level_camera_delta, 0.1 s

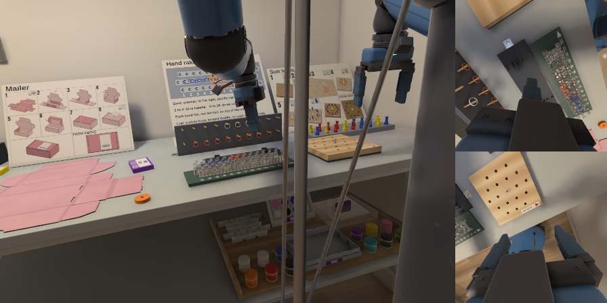R 375 87 650, 0 99 14, 100 0 -2, 94. L 68 155 746, 14 99 -6, -40 0 -92, 0. Base. Camera 250, -2 28 96, 100 8 0

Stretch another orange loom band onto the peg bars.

R500500500 L493501487499500497500 B500500500
